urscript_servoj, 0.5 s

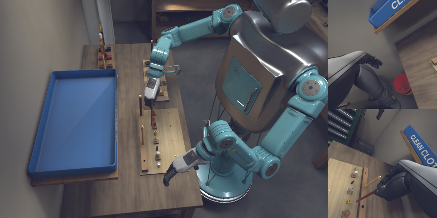R joints 55 36 -50 109 54 -76 15, 491 -111 246, 0 1 -100, 76 65 1, 0, tips 16 36 124, 16 53 125, 7 45 63. L joints 43 17 -10 108 18 -106 15, 537 247 293, 0 0 -100, -100 0 0, 96, tips 15 12 123, 21 -106 124, 4 -106 125. Torso joints 396. Base. Camera 782 552 1104, -30 -56 -77, -90 43 4
servoj([0.9578, 0.6219, -0.8707, 1.8975, 0.9441, -1.3220, 0.2678]) # right
rq_move(255) # right
set_thumb([0.016, 0.036, 0.124]) # right
set_index([0.016, 0.053, 0.125]) # right
set_middle([0.007, 0.045, 0.063]) # right
servoj([0.7459, 0.2972, -0.1750, 1.8773, 0.3109, -1.8482, 0.2589]) # left
rq_move(0) # left
set_thumb([0.015, 0.012, 0.123]) # left
set_index([0.021, -0.106, 0.124]) # left
set_middle([0.004, -0.106, 0.125]) # left
set_torso([0.396])
set_base([0.000, 0.000, 0.0000])

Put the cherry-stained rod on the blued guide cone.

servoj([0.7763, 1.0253, -0.6961, 2.0403, 1.2493, -1.1833, 0.0176]) # right
set_thumb([0.018, 0.048, 0.120]) # right
set_index([0.018, 0.043, 0.121]) # right
servoj([0.7462, 0.2974, -0.1758, 1.8772, 0.3100, -1.8483, 0.2589]) # left
set_base([0.000, 0.000, -0.0002])
